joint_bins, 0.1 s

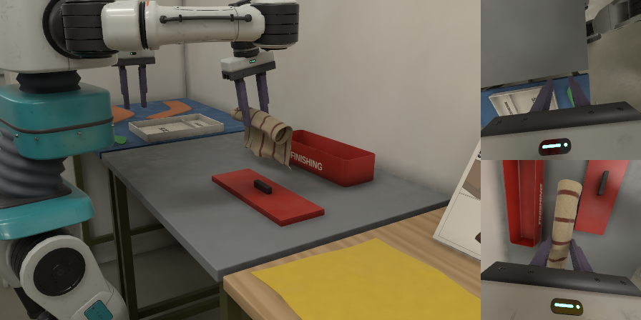R joints 90 33 -88 99 -99 89 -14, 503 -135 141, 16 -2 -99, -97 17 -16, 44. L joints 90 64 -87 126 -88 92 140, 363 258 142, 0 0 -100, -98 20 0, 40. Torso joints 362. Base. Camera -275 -1026 408, 60 74 -31, 77 -63 -1

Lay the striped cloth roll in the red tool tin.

127 141 128 132 124 123 120 76 128 128 128 128 128 128 128 80 128 128 128 128
